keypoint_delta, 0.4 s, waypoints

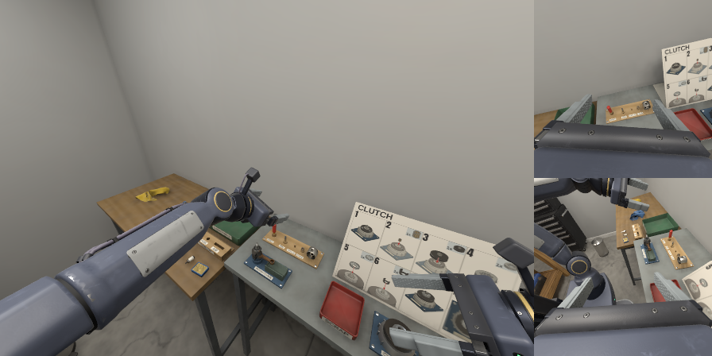R 225 328 168, -73 54 41, 58 17 80, 110. L 11 323 448, 56 46 69, 67 24 -70, 110. Base. Camera 1554, 0 46 89, 100 0 0

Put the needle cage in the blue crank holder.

R500500501500500499500500500 L595608575511485496509499499 B500500500
